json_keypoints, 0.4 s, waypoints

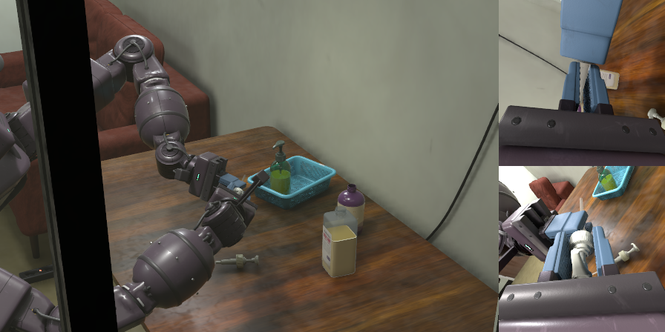R 758 244 255, -19 97 -15, 87 9 -48, 28. L 745 284 250, 96 -17 -21, -23 -18 -96, 9. Camera 1289 -1254 1115, -28 85 -44, 95 31 -1
{"right": {"points": [779.8, 127.1, 273.0, 736.6, 241.5, 267.1, 778.5, 246.0, 243.7]}, "left": {"points": [629.3, 303.6, 274.4, 741.6, 281.0, 235.8, 748.5, 286.3, 263.7]}}

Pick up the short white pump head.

{"right": {"points": [779.4, 127.6, 273.4, 748.3, 243.3, 261.2, 765.7, 245.2, 251.5]}, "left": {"points": [630.0, 303.0, 273.9, 739.7, 278.6, 225.1, 751.6, 287.6, 273.1]}}
